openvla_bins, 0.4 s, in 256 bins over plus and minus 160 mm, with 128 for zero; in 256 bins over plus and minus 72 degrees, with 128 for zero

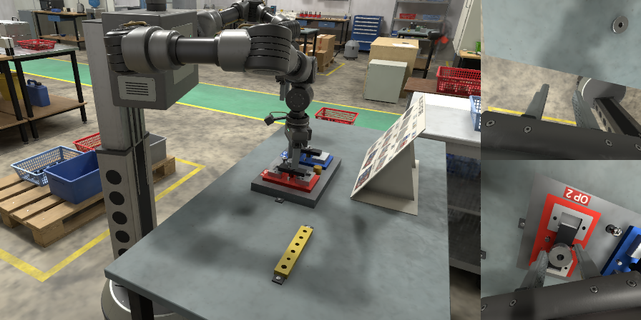R 166 4 1093, -3 90 43, -8 -43 90, 46. L 200 -290 1577, -3 90 43, -47 37 -80, 40. Base. Camera 1422, 3 -90 -44

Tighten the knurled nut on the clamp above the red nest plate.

128 128 128 130 58 94 107 128 128 128 128 128 128 94 128 128 128
